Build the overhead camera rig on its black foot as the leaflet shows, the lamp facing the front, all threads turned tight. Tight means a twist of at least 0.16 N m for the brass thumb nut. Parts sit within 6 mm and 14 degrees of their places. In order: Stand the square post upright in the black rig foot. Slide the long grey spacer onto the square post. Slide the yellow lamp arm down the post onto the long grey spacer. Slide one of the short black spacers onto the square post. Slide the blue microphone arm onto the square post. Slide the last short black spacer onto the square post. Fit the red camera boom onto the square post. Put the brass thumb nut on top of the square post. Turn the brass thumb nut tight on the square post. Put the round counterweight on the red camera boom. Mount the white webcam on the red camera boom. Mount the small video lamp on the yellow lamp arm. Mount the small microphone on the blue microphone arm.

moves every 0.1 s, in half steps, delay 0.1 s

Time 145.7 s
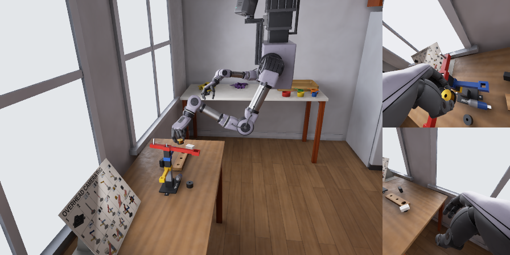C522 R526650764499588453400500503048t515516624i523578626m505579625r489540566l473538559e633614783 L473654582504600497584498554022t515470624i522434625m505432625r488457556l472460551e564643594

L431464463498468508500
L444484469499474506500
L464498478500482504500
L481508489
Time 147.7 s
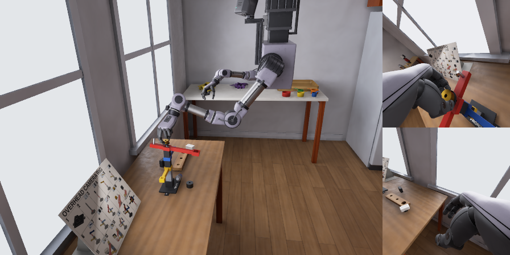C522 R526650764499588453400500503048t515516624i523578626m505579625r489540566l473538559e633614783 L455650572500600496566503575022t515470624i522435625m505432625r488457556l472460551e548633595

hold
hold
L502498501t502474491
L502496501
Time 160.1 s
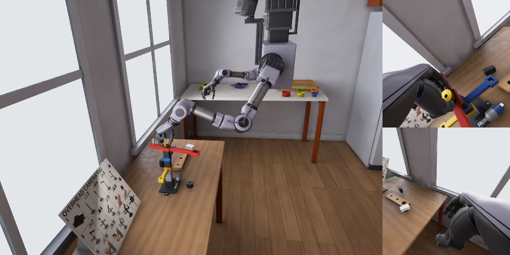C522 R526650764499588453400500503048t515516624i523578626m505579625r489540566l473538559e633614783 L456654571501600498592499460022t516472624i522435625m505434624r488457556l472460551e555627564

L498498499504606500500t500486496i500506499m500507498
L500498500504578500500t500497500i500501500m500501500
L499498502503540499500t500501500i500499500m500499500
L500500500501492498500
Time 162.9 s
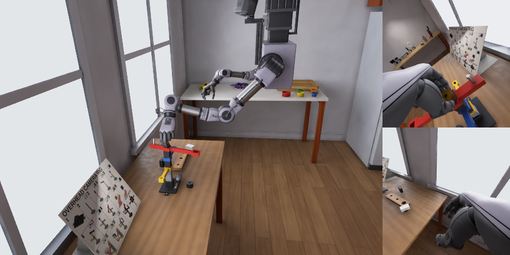C522 R526650764499588453400500503048t515516624i523578626m505579625r489540566l473538559e633614783 L456654571500600501530499595022t516472624i522435625m505434625r489460562l473462556e542628598

L500500500499618502500r500499497l500500498
L500500500499618502500
L501500498502616501500i499512496r500499497l500499498
L499500497503620499500
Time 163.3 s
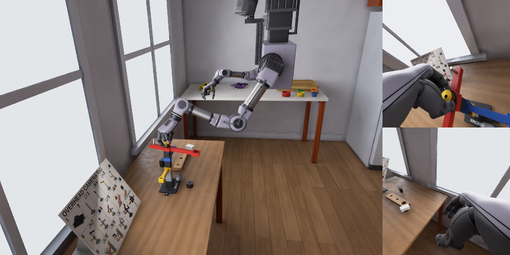C522 R527650764499588453400500503048t515516624i523578626m505579625r489540566l473538559e633614783 L456654571500600499591500542022t516472624i522436625m505435625r488459558l473462554e554635582

L499500497503618499500
L500500500503616499500r500499499l500499498
L501500498503618499500
L499500497503616499500
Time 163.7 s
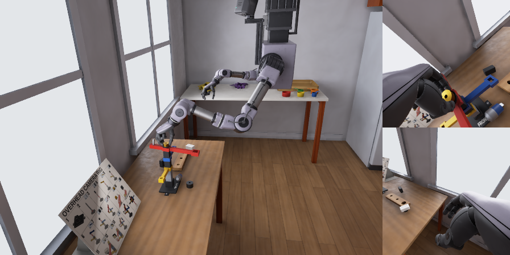C522 R527650764499588453400500503048t515516624i523578626m505579625r489540566l473538559e633614783 L456654571501600499592499460022t516472624i522436625m505435625r488458556l473461552e555627565

L499500497504606500500t500485495i499507498m500508497
L499498502504582500500t500497500i500501500m500501500l500500501
L499498502503540499500t500501500i500499500m500499500
L500500500501492498500
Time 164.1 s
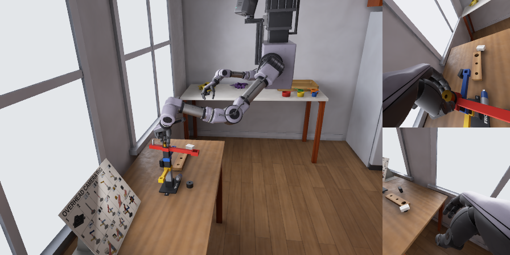C522 R526650764499588453400500503048t515516624i523578626m505579625r489540566l473538559e633614783 L456654570500600499543500410023t516473624i522436625m505435625r488457556l472461551e541615566

L501500498500448500500i500499500m500499500
L501500498500412500500t500500499i500499500m500499500
L502500501500392500500t500503500i500496500m500496500
L499500502500386500500t500506500i501493500m500494500r500502504l500501503
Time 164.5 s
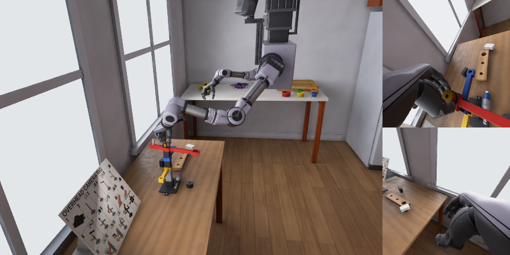C522 R527650764499588453400500503048t515516624i523578626m505579625r489540566l473538559e633614783 L456654570500600499566499425027t516475624i522434625m505433625r488457556l472461552e548621563

L499500502502382501500t499505500i501493500r500503506l500502505
L499500502502384501500t499502500i500496500r500503507l500502505
L500502500499380502500r500501506l500501504
L499502502498380499500i500501500l500500503
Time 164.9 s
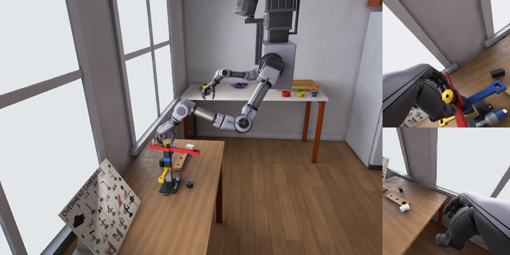C522 R527650764499588453400500503048t515516624i523578626m505579625r489540566l473538559e633614783 L456654570501600501600500497039t515480624i523426625m505427625r489460561l473462556e557632570

L499502502498380499500r500499503
L499500502498380499500
L499500502499384497500
L499500502499382497500
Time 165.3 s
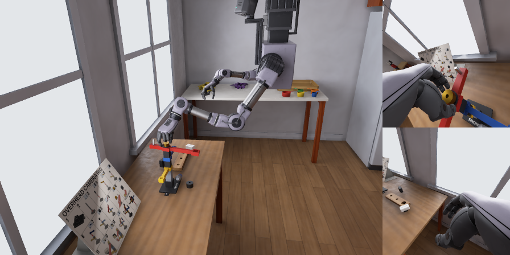C522 R526650764499588453400500503048t515516624i523578626m505579625r489540566l473538559e633614783 L456654570499600501569500572038t515480624i523427625m505427625r489460566l473462559e551634590

L499500502499382497500t500498500i500502500m500503500
L499500502499382497500t500495500i499506500m500506500
L501498503499394497500t500491500i499509500m500509500
L501498503499420497500t500489500i499510500m500507500
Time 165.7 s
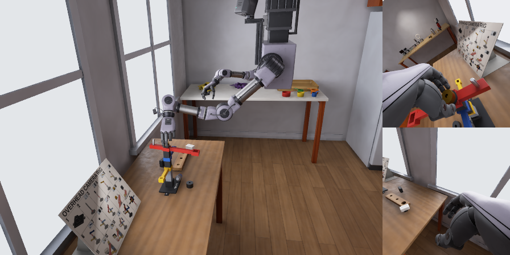C522 R527650764499588453400500503048t515516624i523578626m505579625r489540566l473538559e633614783 L456654570499600501494499600034t515478624i523429625m505429625r489460566l473462559e535621601

L502500501499452497500t500494501i500505500m500501500
Lt502494498i500503499m500504498r500500499
L502502501501494498500t503484495i499508497m500509496r500500497l500500498
Lt503482494i499509497m500510496
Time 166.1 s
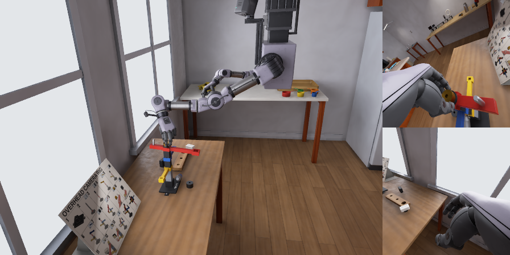C522 R526650764499588453400500503048t515516624i523578626m505579625r489540566l473538559e633614783 L456654570499600500456500590026t514474625i522434626m505433626r489460566l473462559e526608604

Lm500508497r500500497l500500497
Lm500508497r500500497
L500500500500514500500l500500498
L500500500500538500500r500500497l500500498
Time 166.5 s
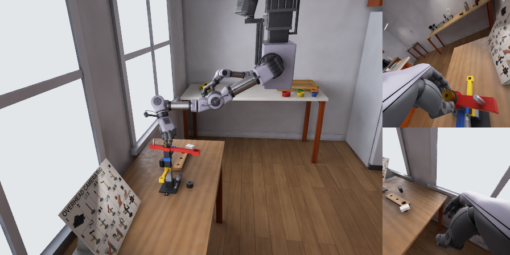C522 R526650764499588453400500503048t515516624i523578626m505579625r489540566l473538559e633614783 L456654570500600500455500589024t514473624i522434625m505434625r489460562l473462556e526607604

L500500500500568500500
L500500500500594500500i499509497r500499497l500499498
L500500500500612500500t502482495i499510497m500508497r500499497l500499498
L500500500500616500500t502480494i499511497m500509497l500499498
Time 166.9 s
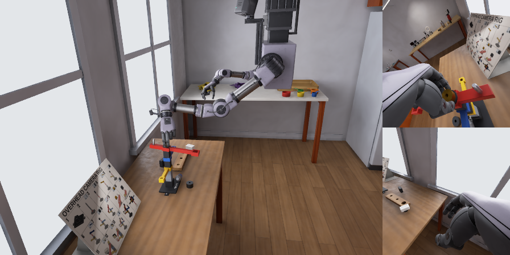C522 R526650764499588453400500503048t515516624i523578626m505579625r489540566l473538559e633614783 L456654570500600500497500600024t516473624i522434625m505435625r488459559l473462554e536621602

L501500498500618500500t502478492i499512496m500510496r500499498l500499498
L501500498502616501500t502476492i499513496m500511496
L500500500502616501500r500498499l500499499
L498500499502618501500t501476492l500499499
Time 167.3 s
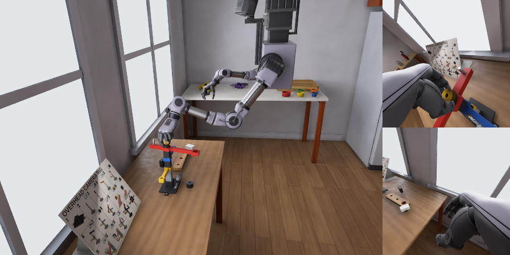C522 R527650764499588453400500503048t515516624i523578626m505579625r489540566l473538559e633614783 L456654570501600500571500570023t516472624i522434625m505435625r488458556l472461552e550634590

L500500500502618501500m500510496
L500500500502616501500
L500500500503618499500
L498500499503618499500
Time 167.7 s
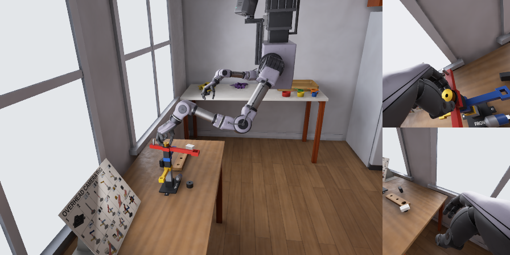C522 R527650764499588453400500503048t515516624i523578626m505579625r489540566l473538559e633614783 L456654570500600499600500494023t516473624i522434625m505435625r488457556l472460551e557632570

L499500497503618499500
L498500499503616499500t501477492m500509496
L500498500503598499500t500489497i500506498m500505498
L499498502503570499500t500501500i500500501m500500501
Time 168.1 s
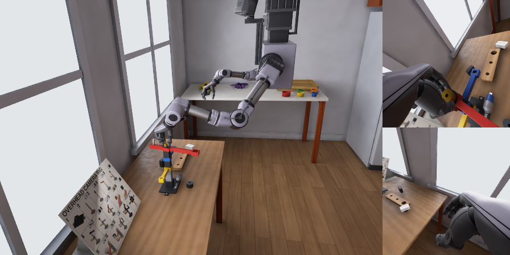C522 R527650764499588453400500503048t515516624i523578626m505579625r489540566l473538559e633614783 L456654570500600498563499423023t516473624i522434625m505435625r488457556l472460551e547620563

L500498500501526498500i500499500m500499500
L500498500501480498500
L503502499501436498500t500500499i500499500m500499500
L502502501501404498500t500501500i500498500m500498500
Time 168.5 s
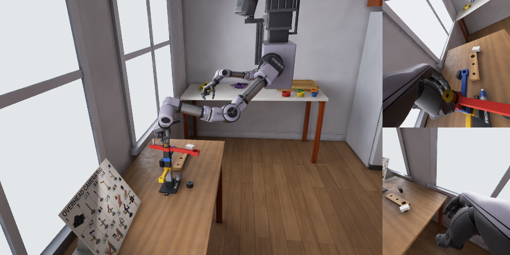C522 R526650764499588453400500503048t515516624i523578626m505579625r489540566l473538559e633614783 L456654570500600499544500410027t515475624i522433625m505434625r488457556l472460551e541616566

L501500503500388500500t500505500i501495500m500494500r500501501l500500501
L499500502499384502500i501495500m500493500r500502505l500501504
L499500502501382503500t500503500i500497500m500495500r500501505
L499500502501380503500m500498500r500501505l500501504
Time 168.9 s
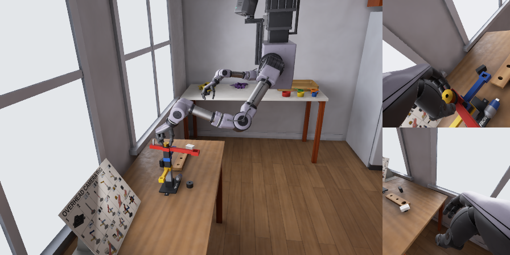C522 R527650764499588453400500503048t515516624i523578626m505579625r489540566l473538559e633614783 L456654570501600499593499462035t515479624i523428626m505429625r488458557l472460552e555627564

L500500500500380500500r500501505l500501504
L500500500498382499500r500501505l500501504
L498500499498384499500r500501504l500501503
L499500502498382499500l500501502
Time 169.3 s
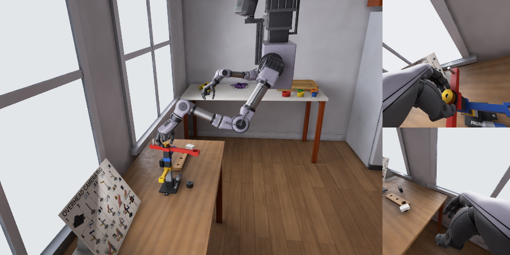C522 R526650764499588453400500503048t515516624i523578626m505579625r489540566l473538559e633614783 L456654570500600501590500543038t515479624i523427626m505427625r489459564l473462557e555635581

L499500502499380497500
L499500502497382496500i500501500
L499500502497382496500t500497500i500505500m500504500
L499498502499382497500t500493500i499508500m500507500
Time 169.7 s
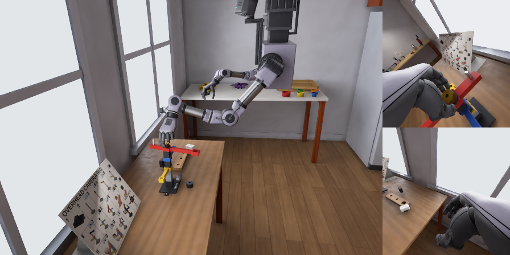C522 R527650764499588453400500503048t515516624i523578626m505579625r489540566l473538559e633614783 L456654570499600501529499596038t515479624i523427626m505427625r489460566l473463559e543629598

L501498503499400497500t500490500i499510500m500510500
L502498501499428497500t500490500i499506500m500505500
L502500501499474497500t501500500i500502499m500500499
L502500501501520498500t502489497i500506498m500504498r500500498l500500499
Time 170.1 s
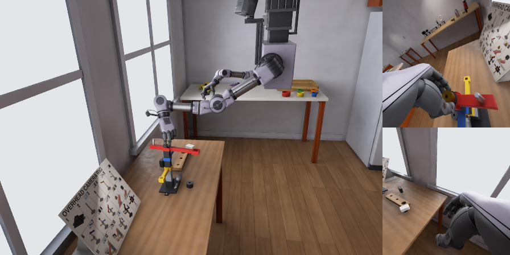C522 R526650764499588453400500503048t515516624i523578626m505579625r489540566l473538559e633614783 L456654570499600500462500592026t514475625i522435626m505433626r489460566l473463559e528611604

L502502501500564500500t503480493i499512496m500510496r500500497l500500497
L502502501500596500500t503474491i499515495m500512495
L500500500500614500500m500512495r500500497
L501500498500618500500t501475491i499516495m500513495r500500497l500500498
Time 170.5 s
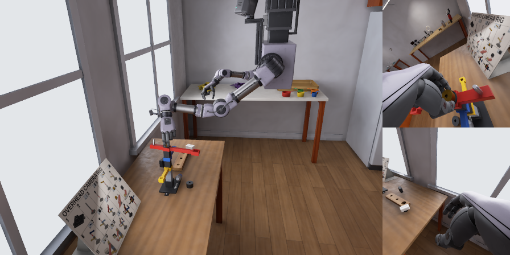C522 R526650764499588453400500503048t515516624i523578626m505579625r489540566l473538559e633614783 L456654570500600501496499600023t517472624i522435626m505434625r489460563l473463557e535621602

L501500498500618500500l500500498
L501500498500618500500r500500497l500500498
L500500500502618501500t500475491l500499498
L500500500502618501500
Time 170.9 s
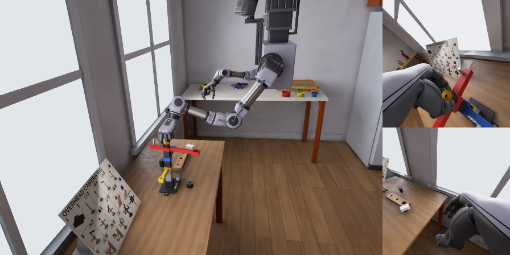C522 R526650764499588453400500503048t515516624i523578626m505579625r489540566l473538559e633614783 L456654570501600500571499570022t517472624i522435625m505434625r489460560l473463555e550634590

L501500498502618501500r500499498l500499498
L501500498502618501500
L501500498502616501500
L499500497503618499500t500475491r500499498l500499499
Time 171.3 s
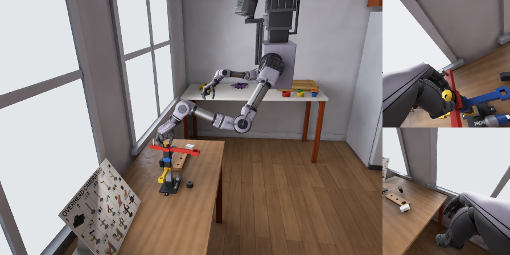C522 R526650764499588453400500503048t515516624i523578626m505579625r489540566l473538559e633614783 L456654570501600499600499505022t516472624i522436625m505434625r488459558l473461553e557632570

L499500497503616499500
L499500497503616499500t500476492i499514496m500512496r500499499l500499499
L500498500503600499500t500488497i500507498m500506498
L499498502503570499500t501500500i500499500m500501500r500501501l500501501
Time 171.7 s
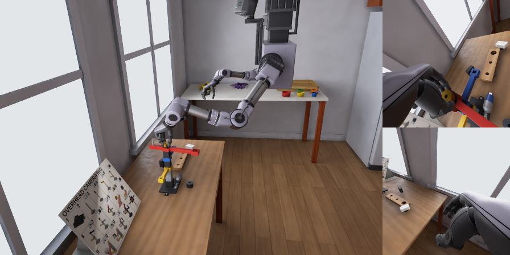C522 R527650764499588453400500503048t515516624i523578626m505579625r489540566l473538559e633614783 L456654570500600498563499422023t516472624i522436625m505434625r488458556l472460552e547620564

L500498500503524499500t500501500m500499500r500501501l500501501
L500500500501480498500i500499500
L501502498501436498500t499500500i500499500m500499500
L500500500500404500500t500501500i500498500m500499500
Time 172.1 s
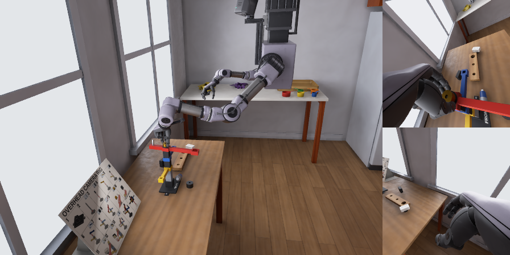C522 R526650764499588453400500503048t515516624i523578626m505579625r489540566l473538559e633614783 L456654570500600500540500409026t517475624i522434626m505433625r488459557l473461552e541615566

L502500501500386500500t500504500i501494500m500495500r500500501l500500501
L501500503499384502500t500505500i501493500r500501505l500501504
L499500502501382503500r500501505l500501505
L499500502499382502500t499501500i500498500r500501506l500501505
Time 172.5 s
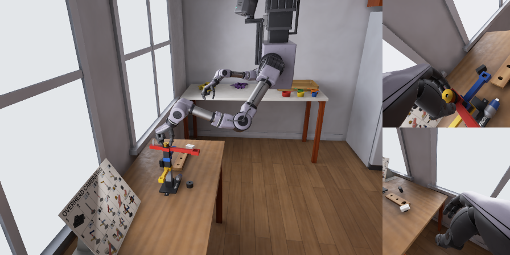C522 R527650764499588453400500503048t515516624i523578626m505579625r489540566l473538559e633614783 L456654570501600499593499463035t516478624i523428626m505429625r488459558l473462553e555628564

L500500500500380500500i500501500r500500505
L499500502500382500500l500500502
L500502500498384499500r500500502
L499500502497382496500l500500501
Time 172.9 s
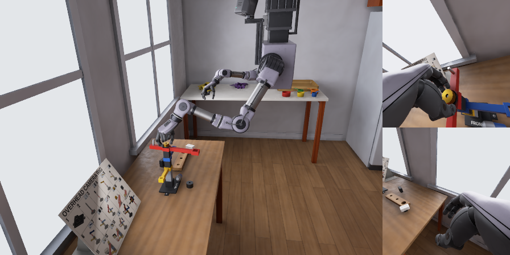C522 R526650764499588453400500503048t515516624i523578626m505579625r489540566l473538559e633614783 L456654570500600501590500543037t515479624i523427626m505427625r489460565l473462558e555635581

L498500504499380497500
L497500501498382499500i500502500
L500500500497380496500t500496500i500505500m500504500
L499498502499382497500t500493500i499508500m500507500
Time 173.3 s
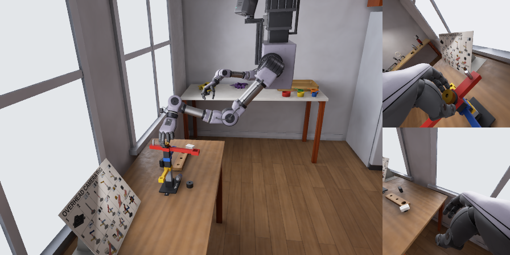C522 R526650764499588453400500503048t515516624i523578626m505579625r489540566l473538559e633614783 L456654570499600501529499596037t515479624i523428626m505427625r489460566l473462559e543629598

L501498503499400497500t500490500m500510500
L502498501499430497500t500493500i499507500m500505500
L504500502499462497500t500499499i500503499m500501499
Lt502489497i499507498m500505497r500500499l500500499
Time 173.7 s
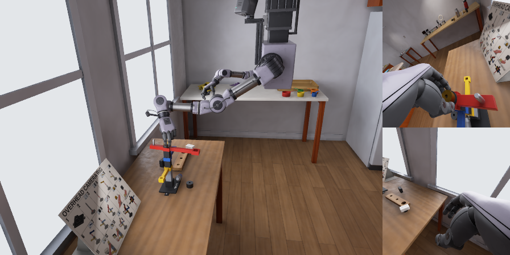C522 R526650764499588453400500503048t515516624i523578626m505579625r489540566l473538559e633614783 L456654570499600500461499592025t514474625i522435626m505433626r489460566l473462559e528611604

L501500503501496498500t503478493i499511496m500510495r500500497l500500497
Lt503480494i499509497m500509497
L500498500500500500500i499509497m500510496r500500497
Li499510497r500500497l500500498
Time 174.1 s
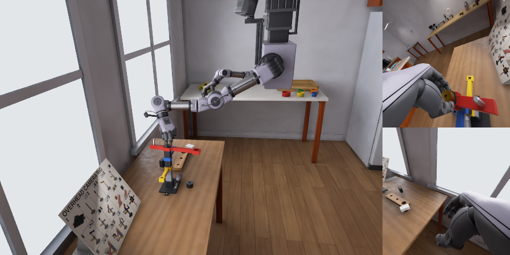C522 R526650764499588453400500503048t515516624i523578626m505579625r489540566l473538559e633614783 L456654570500600500455500589023t514472624i522436625m505434625r489460563l473462557e526607604

Ll500500498
Lm500510497r500500497l500500498
Lr500499497l500499498
L498500499500506500500
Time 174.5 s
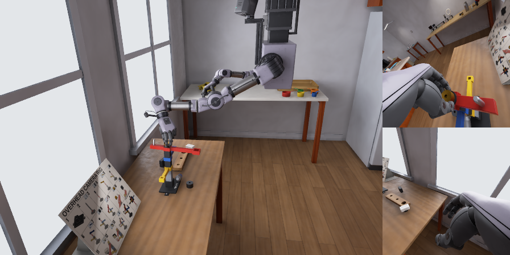C522 R526650764499588453400500503048t515516624i523578626m505579625r489540566l473538559e633614783 L456654570500600500455500589023t514472624i522436625m505434625r489460560l473462555e526608604

L498500499500526500500r500499498l500499498
L499500502500550500500
L502500501502582501500r500499498l500499498
L500500500502606501500
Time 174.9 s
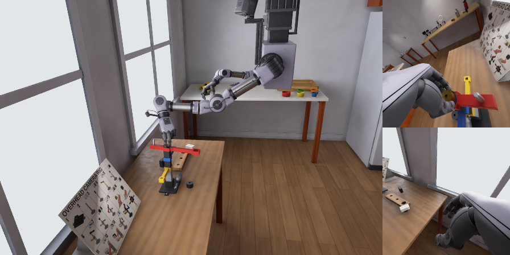C522 R526650764499588453400500503048t515516624i523578626m505579625r489540566l473538559e633614783 L456654570500600500471500596023t516473624i522436625m505435625r488459557l473461553e530614603

L501500498500616500500t501480494r500499499l500499499
L500500500500618500500t501477493i499512497m500511496l500499499
L501500498500616500500t501475491i499513496m500512495r500499500
L501500498500618500500t501473491i499514496
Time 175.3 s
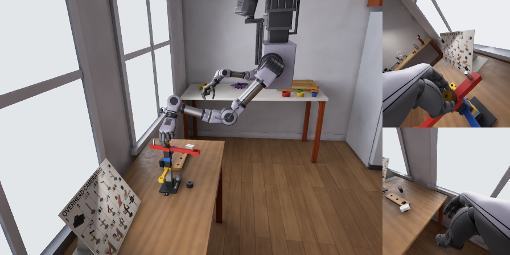C522 R527650764499588453400500503048t515516624i523578626m505579625r489540566l473538559e633614783 L456654571501600500546499589022t516472624i522436626m505435625r488458556l472460551e545631596

L501500498502616501500i499514495
L500500500502618501500
L501500498502620501500
L498500499503616499500
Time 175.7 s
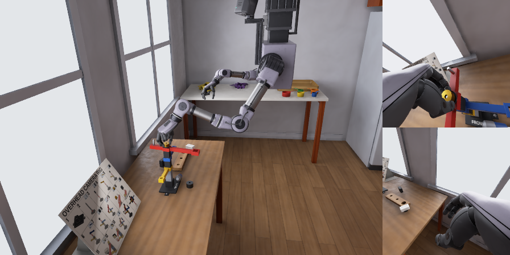C522 R526650764499588453400500503048t515516624i523578626m505579625r489540566l473538559e633614783 L456654571501600499597500525022t516472624i522436625m505435625r488457556l472460551e556635578

L499500497503618499500
L499500497503616499500
L500498496503616499500
L499498497503610499500t501481494i499509497m500509497
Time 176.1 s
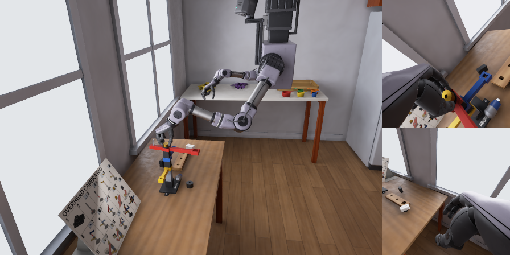C522 R527650764499588453400500503048t515516624i523578626m505579625r489540566l473538559e633614783 L456654571500600498584499446022t515472624i522437625m505435625r488457556l472460551e553625563

L500498500504586500500t500494498i500503499m500503499
L499498502503552499500t500501500i500499500m500499500
L500498500501502498500
L499498497501456498500t499500500i500499500m500499500
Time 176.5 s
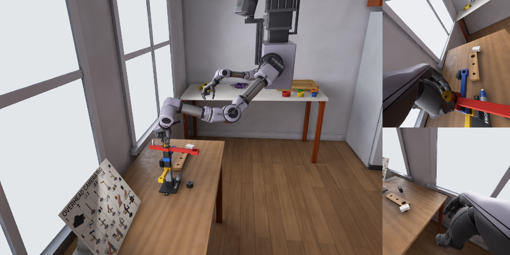C522 R526650764499588453400500503048t515516624i523578626m505579625r489540566l473538559e633614783 L456654570499600500538500408024t516474624i522435626m505434625r488457556l472460551e540615567

L502502496501418498500t499500500m500499500
L502502501500396500500t500502500i500497500m500497500
L501500503500384500500t501506500i501492500m500493500r500501503l500501503
L501500503502382501500i501491500r500502506l501502505
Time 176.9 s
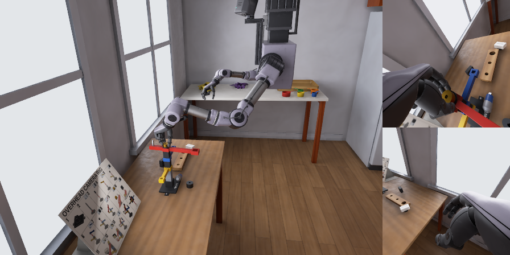C522 R526650764499588453400500503048t515516624i523578626m505579625r489540566l473538559e633614783 L456654570501600499577499436029t515476625i522433626m505432625r488457556l472460551e551623563

L499500502501384503500t500503500i501494500m500497500r500503507l501502506
L499502502499382502500t499500500i500499500r500502506l500501505
L499502502498382499500i500502500r500501504l500501504
L497500501498382499500r500500503
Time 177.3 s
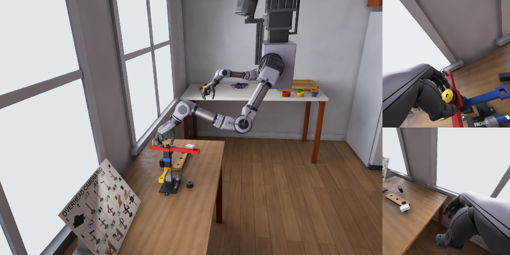C522 R527650764499588453400500503048t515516624i523578626m505579625r489540566l473538559e633614783 L456654570500600501599500514040t515480625i523425626m505427625r489460563l473462557e557634574

L498500499498382499500
L502502501499382497500
L501500503499384497500
L498500504499382497500t500497500i500503500m500502500
